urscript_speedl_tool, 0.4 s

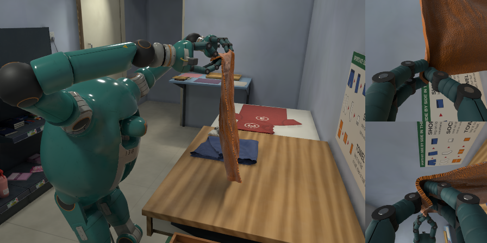R 104 111 895, 90 9 43, -9 100 -3, 0, tips 0 -5 146, 12 5 147, -12 5 146. L 173 111 1132, 52 8 -85, -1 100 9, 0, tips 0 6 146, 12 -5 147, -12 -3 145. Base. Camera 1476, 1 33 94, 100 -3 0

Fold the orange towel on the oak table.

speedl(in_tool([-0.011, 0.004, -0.012, 0.00, -0.02, 0.00]), a=5) # right
rq_move(255) # right
set_thumb([0.000, 0.000, 0.000]) # right
set_index([0.000, 0.000, 0.000]) # right
set_middle([0.000, 0.000, 0.000]) # right
speedl(in_tool([0.009, 0.000, -0.011, 0.00, 0.02, 0.00]), a=5) # left
rq_move(255) # left
set_thumb([0.000, 0.000, 0.000]) # left
set_index([0.000, 0.000, 0.000]) # left
set_middle([0.000, 0.000, 0.000]) # left
set_base([-0.001, 0.000, 0.000])
